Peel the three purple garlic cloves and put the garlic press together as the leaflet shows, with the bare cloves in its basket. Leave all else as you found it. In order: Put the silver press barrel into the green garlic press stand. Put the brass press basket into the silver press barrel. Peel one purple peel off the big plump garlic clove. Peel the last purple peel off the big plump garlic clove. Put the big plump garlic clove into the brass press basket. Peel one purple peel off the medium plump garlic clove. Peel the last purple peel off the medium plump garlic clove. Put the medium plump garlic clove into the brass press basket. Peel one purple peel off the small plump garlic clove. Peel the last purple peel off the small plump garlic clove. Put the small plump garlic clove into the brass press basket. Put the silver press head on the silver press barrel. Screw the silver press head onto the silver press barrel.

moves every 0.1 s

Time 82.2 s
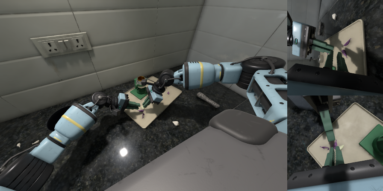C544 R504614345451587491478497597010e601545325 L493612341586547522457588481013e420585256 E473545

R499497501499514500500 L468485484
R499500501499517499500 L469485485
R499502502499518499500 L473487487
R499502502499518499504 L479489490
R499503502499519499500 L488494494
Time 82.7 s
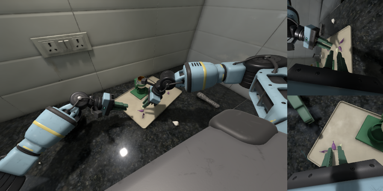C544 R503614346451587505508499600017e601544325 L478604333586547522456588481013e407583249 E473545

R499503501499519500500
R499504501499519500500
R500504502499519499505e494499503
R499504502499519499500
R499503502499519499500
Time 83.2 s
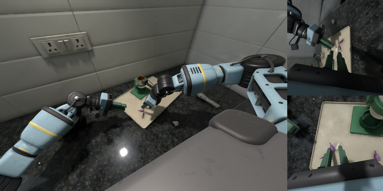C544 R503616347457588520543500590022e599544326 L477604333586547521457588481013e406583248 E473545

R500504501499519499500
R501504501499519499504
R500504501499518499500
R500503501499518499500
R500503501500515500500e489500504
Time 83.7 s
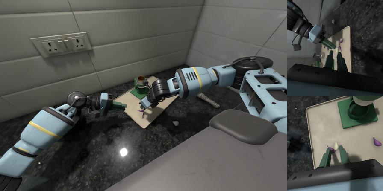C544 R503618348468589532571500570026e594547328 L477603333586547521457588481013e406583248 E473545

R500502500500511500500
R501501500500506500500
hold
hold
hold
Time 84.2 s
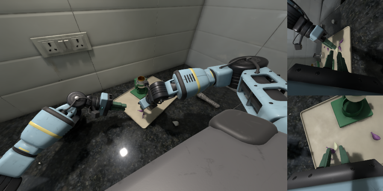C544 R503618347471589536578500562026e592547329 L477604333586547521457588481013e406583248 E473545

R498503504500505499500
R497507507500510499497
R497509508499511500500
R497510507500511500500
R498511504500507500500
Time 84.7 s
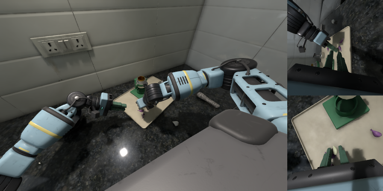C544 R502622351478589540588500548023e587549330 L477604333586547521456588481013e406583248 E473545

R499510502
R501506500
R501503500
hold
R500501500500501500497
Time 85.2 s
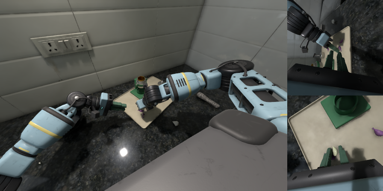C544 R502624351478589540588500547023e586551330 L477604333586547521457588481013e406583248 E473545

hold
R500501500500500500497
hold
R500501500500499500497
hold
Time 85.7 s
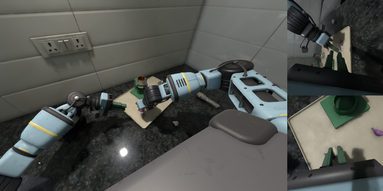C544 R502624351479589540588500547015e586551330 L477604333586547521457588481013e406583248 E473545

R500501500500500500497
hold
hold
hold
hold
hold
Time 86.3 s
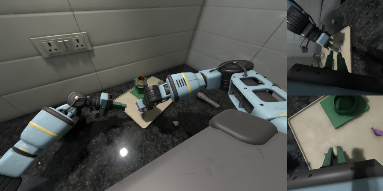C544 R502624351479589540588500547014e586551330 L477604333586547521457588481013e406583248 E473545

R499490501
R499477504500500501500
R499464509502500502500e506481499
R499457513503500502500
R499452517504500501500
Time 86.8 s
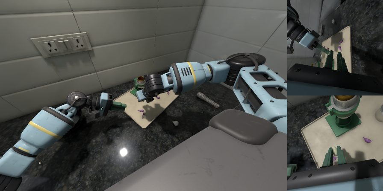C544 R501608356477587543588501547014e589544330 L477604333586547521457588481013e406583248 E473545

R499453518504500501500
R498455522504500502500
R498462525504500502500e503483498
R498475524503500502500
R498488521502500501500
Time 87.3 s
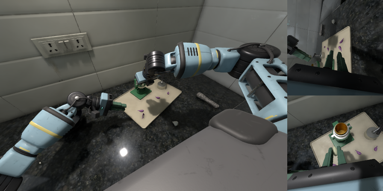C544 R500589368474583548588501547014e590536329 L477604333586547521457588481013e406583248 E473545

R499497517502501501500
R498498517
R498499527502500501500
R497500536503500501500
R497501535503500501500
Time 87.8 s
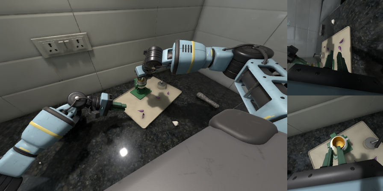C544 R499589382473581552589500546014e588538330 L477604333586547521457588481013e406583248 E473545

R498500527503500501500
R499499515
R500499505501500501500
hold
hold
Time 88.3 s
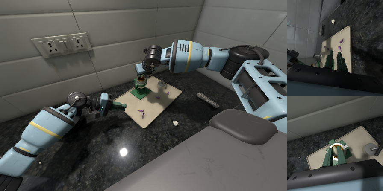C544 R499589387472580553588500547014e586539331 L477604333586547521457588481013e406583248 E473545

R501506501500500500493e501499500
R501512502500500500508
R501509502
hold
hold
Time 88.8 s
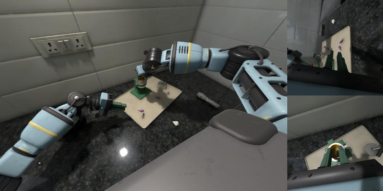C544 R499591388472580553588500547022e586539331 L477603333586547521456588481013e406583248 E473545

hold
hold
R508492497500497500505
R517486493500493501512
R529488487501488502500
R537497483502485502500 L501500500
